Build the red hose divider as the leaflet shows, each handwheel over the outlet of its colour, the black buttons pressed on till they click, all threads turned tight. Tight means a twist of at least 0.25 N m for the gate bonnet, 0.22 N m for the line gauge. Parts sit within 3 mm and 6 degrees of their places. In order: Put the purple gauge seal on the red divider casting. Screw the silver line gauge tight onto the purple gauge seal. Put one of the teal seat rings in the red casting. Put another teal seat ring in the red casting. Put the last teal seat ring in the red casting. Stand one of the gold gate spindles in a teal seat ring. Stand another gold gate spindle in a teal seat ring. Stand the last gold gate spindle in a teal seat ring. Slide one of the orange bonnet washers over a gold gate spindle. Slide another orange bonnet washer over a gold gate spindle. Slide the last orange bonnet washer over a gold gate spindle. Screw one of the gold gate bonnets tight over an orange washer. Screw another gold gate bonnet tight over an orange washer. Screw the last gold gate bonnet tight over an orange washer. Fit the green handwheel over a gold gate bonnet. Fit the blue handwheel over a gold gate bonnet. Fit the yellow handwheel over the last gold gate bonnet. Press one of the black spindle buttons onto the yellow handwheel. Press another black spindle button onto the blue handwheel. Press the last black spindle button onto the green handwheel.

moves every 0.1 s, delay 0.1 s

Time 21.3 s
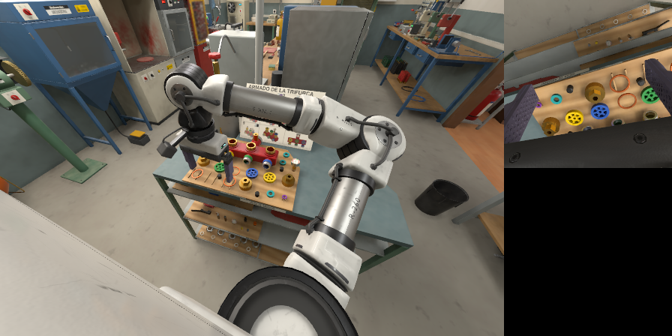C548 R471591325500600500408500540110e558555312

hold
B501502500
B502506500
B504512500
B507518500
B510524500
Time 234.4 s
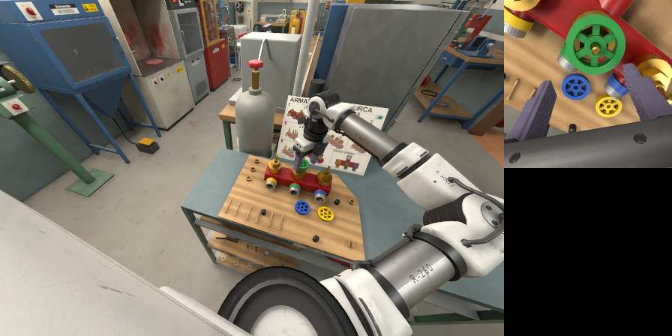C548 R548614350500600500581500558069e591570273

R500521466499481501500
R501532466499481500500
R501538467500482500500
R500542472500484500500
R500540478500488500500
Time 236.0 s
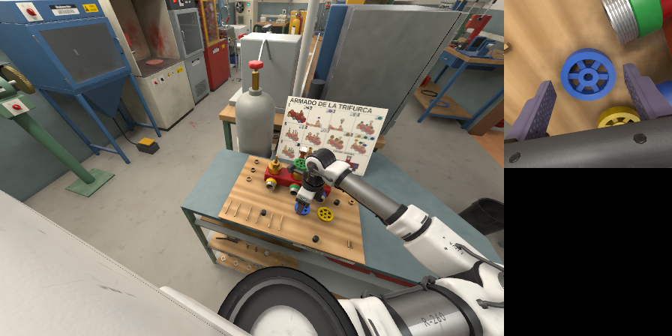C548 R549647332500600500556500583069e596589254

R500511499
R500503500
R500500500
R500500500500500500482
hold
R500501500
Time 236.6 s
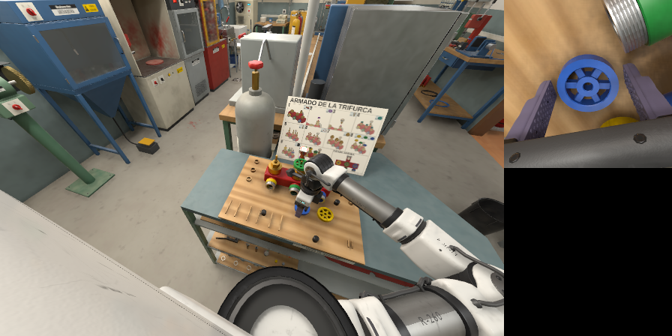C548 R549650332500600500556500583068e596590254

hold
hold
hold
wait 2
R500492500500499500500
R501482501500498500500
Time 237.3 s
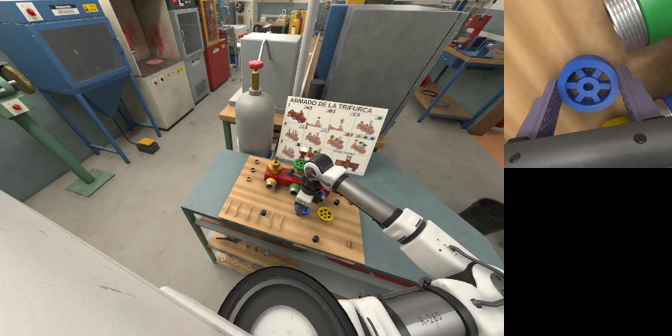C548 R549649332500600500556500583055e596590254

R504467504500494500500
R507455507499487500500
R513451513499475500500
R518454519500464500500
R522457523500457500500e497485513
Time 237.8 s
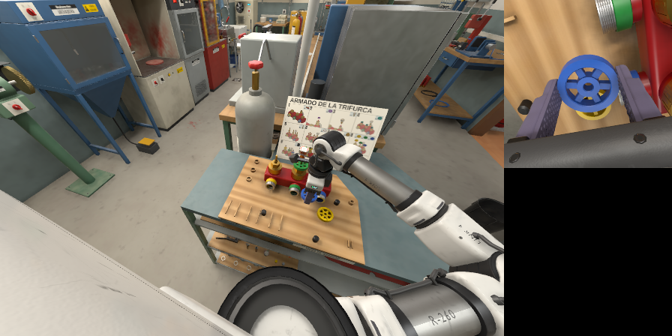C548 R554627337500600500524500597055e596578257

R524460524500453500500e495473513
R524465524499452500500e495473512
R524471524500452500500e494478514
R523484524500453500500e494483513
R522493523500456500500e495489512
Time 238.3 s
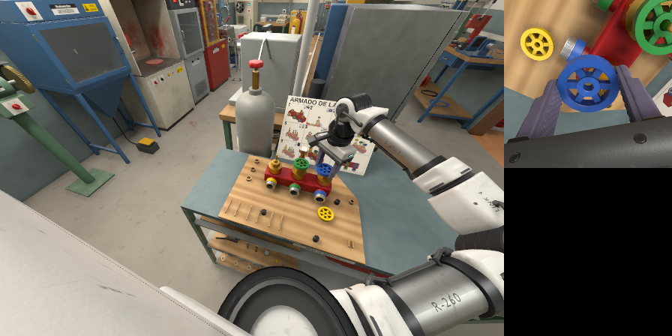C548 R567610351500600500437500578055e594566264

R517498517500465500500
R511500511500476500500
R506501505500488500500
R502500502
hold
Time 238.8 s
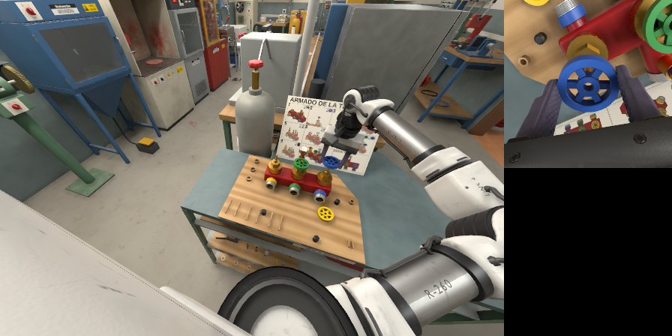C548 R572610355500600500417500556055e593566268

hold
R500504499
R500507498
R500509498
R500509499
R500511500
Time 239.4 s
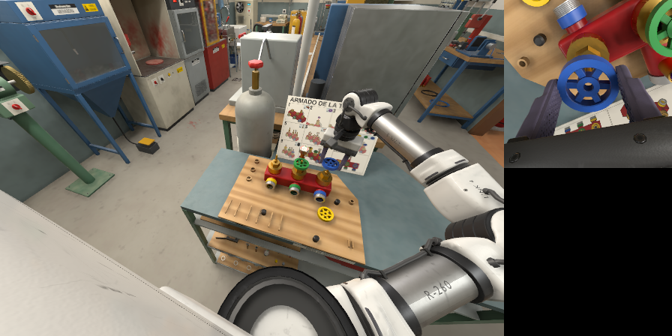C548 R571613355500600500417500556055e593568267

R500513500
R500514500
R500512500500500500511
R500508500
hold
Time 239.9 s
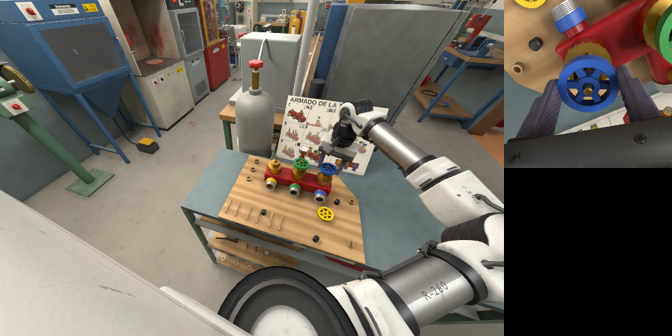C548 R572619355500600500417500556055e593571267

hold
hold
hold
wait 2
R500492500
R500485497500500500503
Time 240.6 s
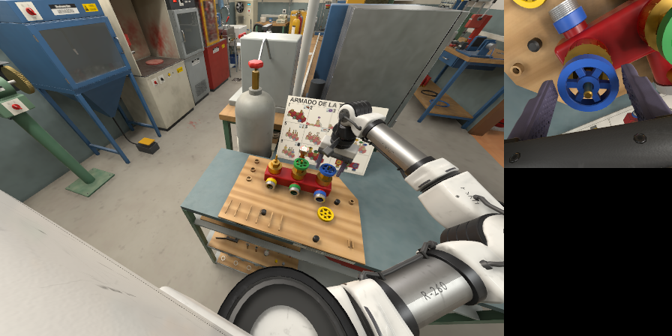C548 R572619355500600500417500556066e593571267

R499484487
R498490474
R497504463
R496519458
R497533461
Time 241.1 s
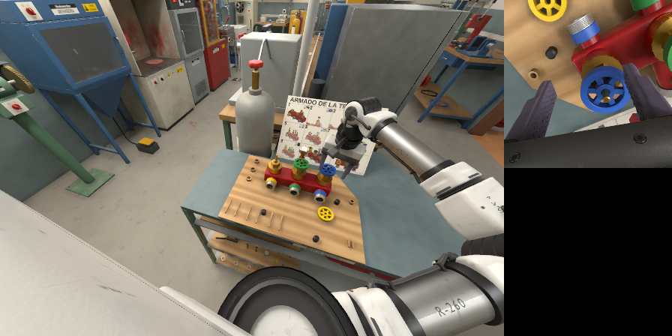C548 R571616343500600500417500556069e596570254

R497541467
R497544472
R498542475
R499533482
R499522489
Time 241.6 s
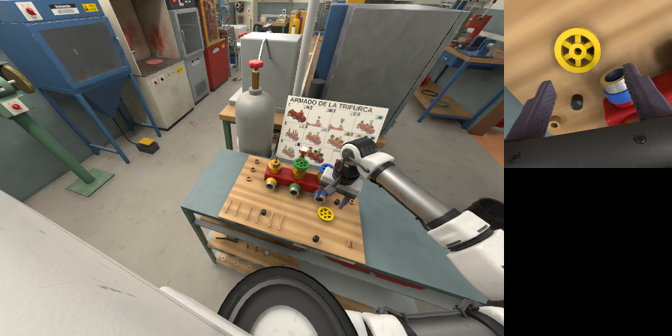C548 R570637327500600500417500556069e598581240

R499510496
hold
R500500500
hold
R501501500
R501507499
R501515499
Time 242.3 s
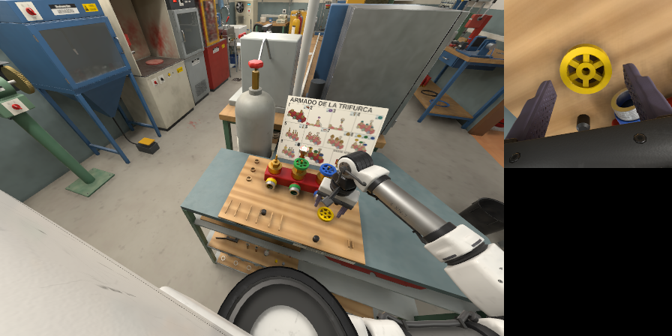C548 R569641325500600500417500556069e598583239

R501519499
R500518500
R500511500501500500500
hold
hold
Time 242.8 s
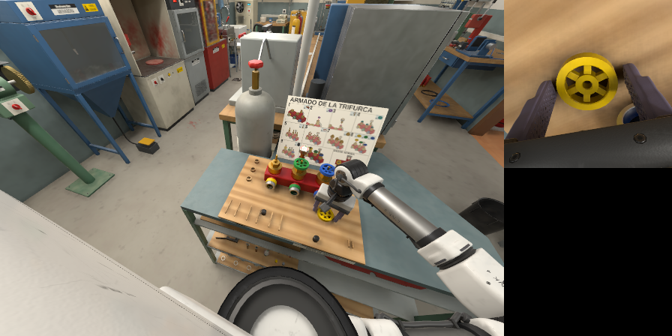C548 R570649325500600500417500556069e598586238

R500499500500500500482
R500500500e500504499
hold
hold
hold
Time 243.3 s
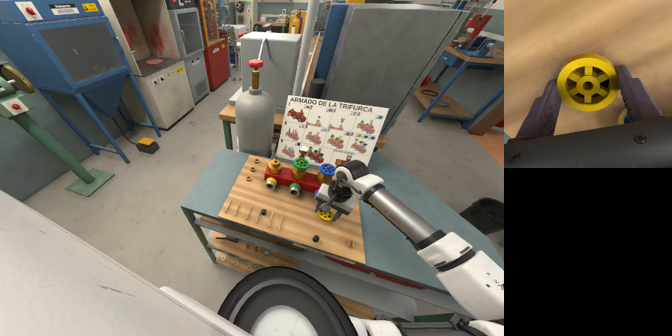C548 R570649325500600500417500556055e598587238

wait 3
R500492500
R500482501
R500468501
R497458503
R489458511500498500500
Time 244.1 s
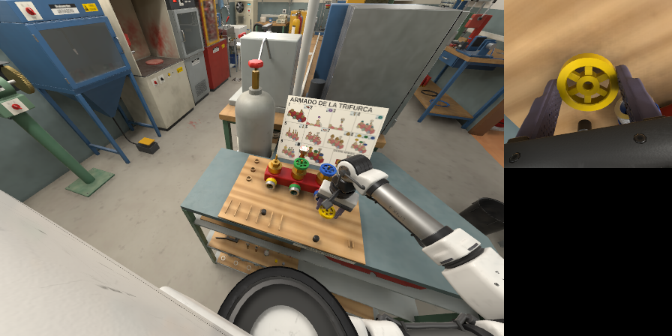C548 R570639325500600500417500556055e598580239

R480463521500496500500
R473468529500495500500
R469469532500495500500
R468470533500495500500
R467471533500495500500
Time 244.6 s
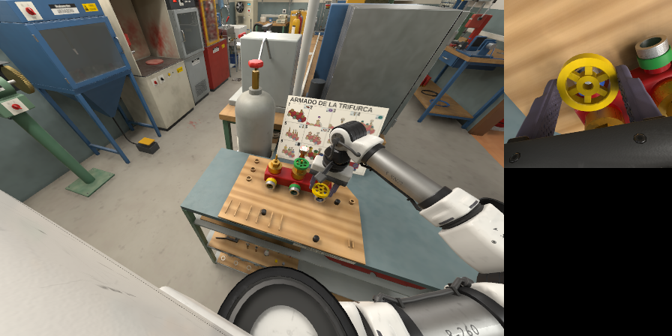C548 R555619339500600500413500549055e596570258

R466475535500494500500
R465480537500494500500
R463487538500494500500
R462493538500494500500
R463498538501494500500
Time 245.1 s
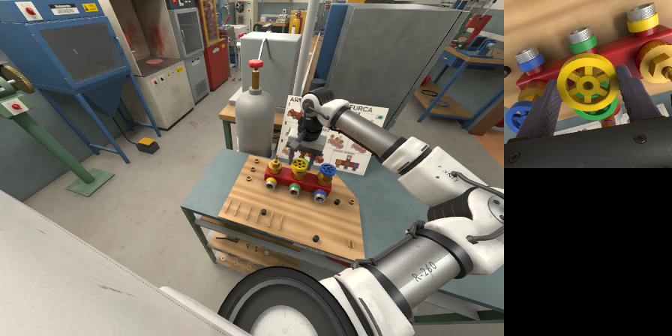C548 R538610356500600499409500540055e586564284

R465499536501494500500
R473500527501495500500
R483500518
R493500508500499500500
hold
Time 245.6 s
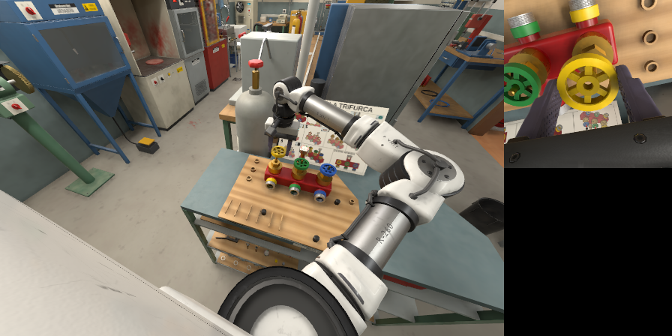C548 R524610371500600500406500533055e576564297

R500500500
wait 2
R500504500
R500507499
R500509499
R500509500501500500500
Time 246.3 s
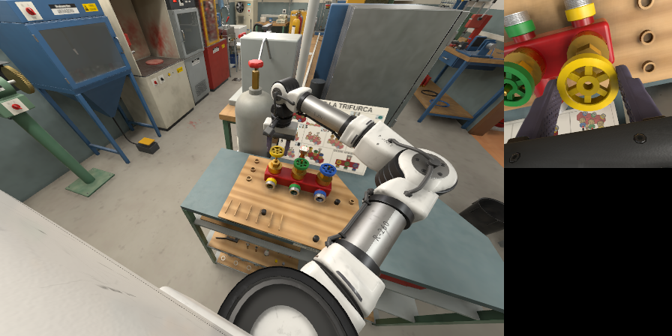C548 R524612370500600500406500533055e577565297

R500511500
R500513500
R500514500
R500513500500500500511
R500508500
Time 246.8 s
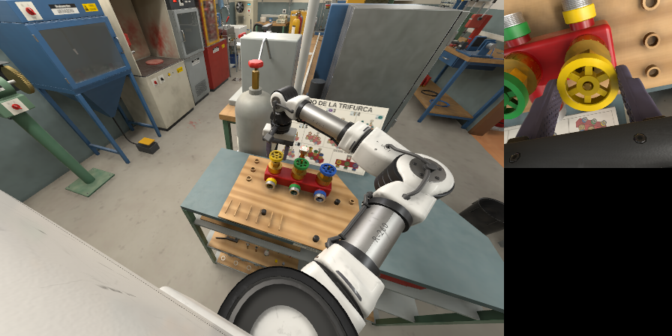C548 R524618371500600500406500533055e577568297

hold
hold
hold
hold
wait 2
R500493500
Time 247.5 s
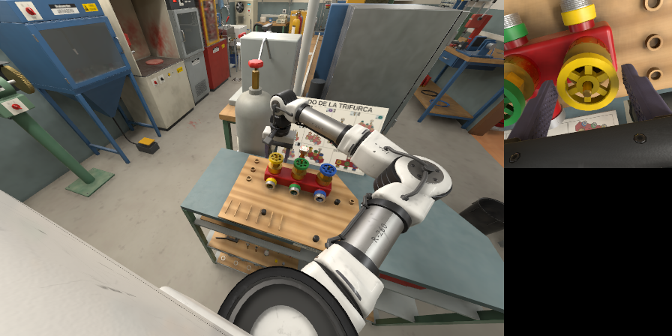C548 R524619371500600500406500533066e577568297

R500485500500500500464
R499479496500504500500
R497479490500510500500
R494488479500521500500
R490501469500532500500
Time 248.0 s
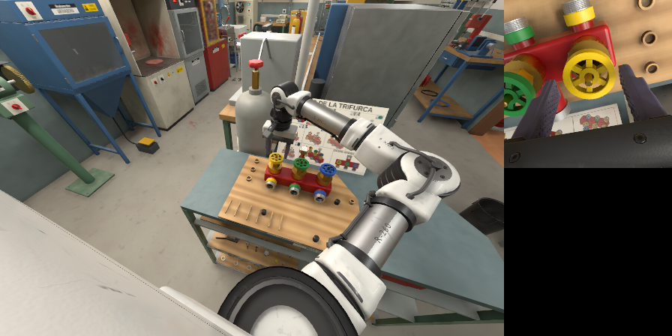C548 R523611368500600501409500542046e578563295

R488514461500539500500
R487522458500542500500
R488528458500542501500
R488532459500541501500
R488534460500541501500e509507486
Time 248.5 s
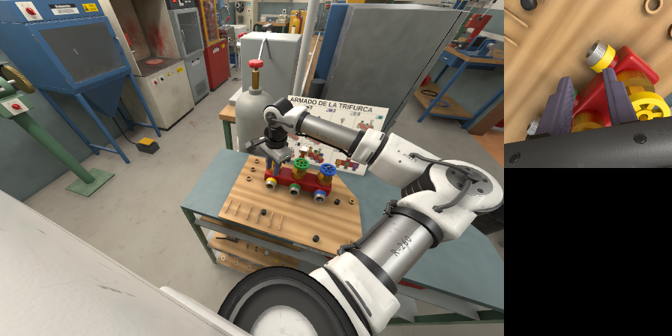C548 R517621347501600501459499591030e585563285

R488533461499540500500e508508489
R489531463499537500500
R490528467500534501500
R492520476500525501500
R495513485500516500500
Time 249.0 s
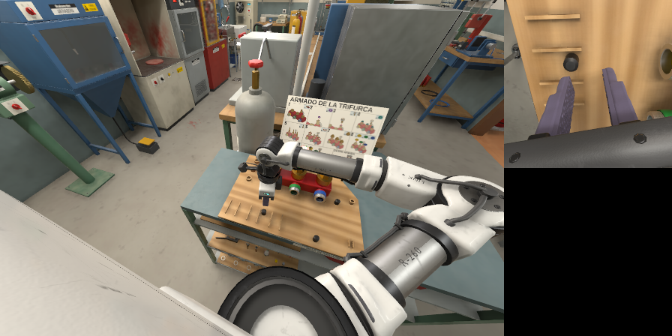C548 R512637329500600500523500597030e588566280

R498506493500508500500
hold
hold
hold
R500508502
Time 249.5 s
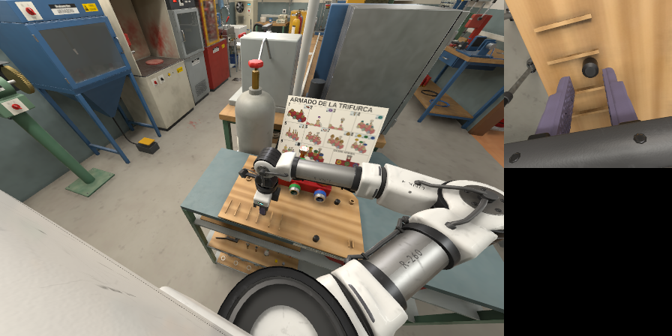C548 R511639326500600500533500594030e588566280

R500515503
R500519502
R500518501
R500511500
hold
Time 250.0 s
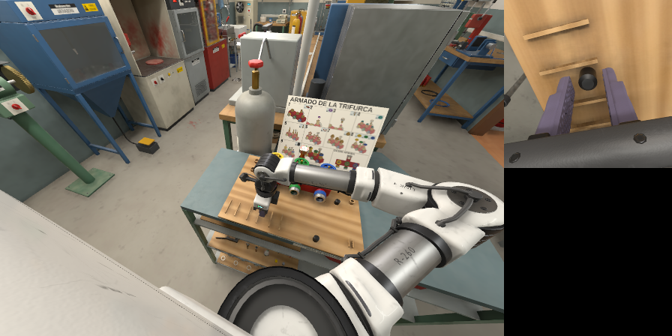C548 R511647327500600500533500594030e588570282

hold
R500500500500500500478
hold
R500501500
hold
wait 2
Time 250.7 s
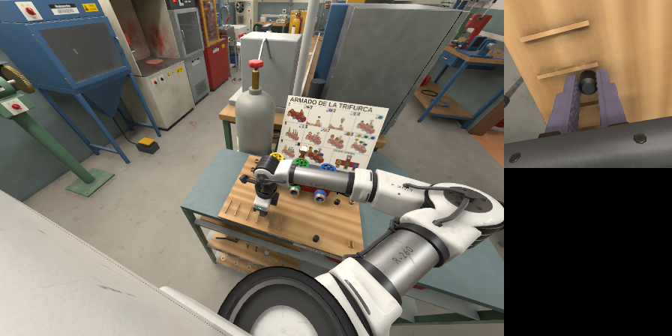C548 R511647327500600500533500594017e588571282

hold
hold
R500492501500499500500
R501483504500496500500
R505473515500485500500
R509467526499473500500
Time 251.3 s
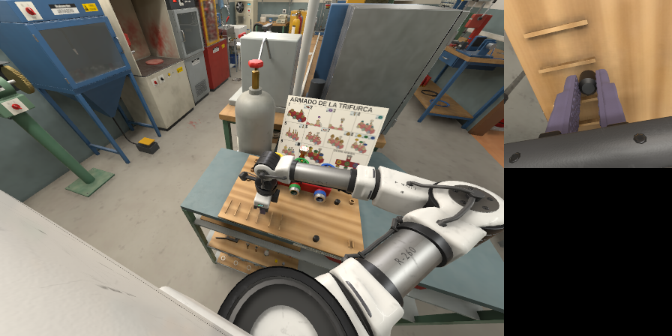C548 R512641329500600500524500597017e587567281

R511463535499465500500
R512462538500461500500
R512462539501460500500
R512462540500459499500
R512462540500458499500
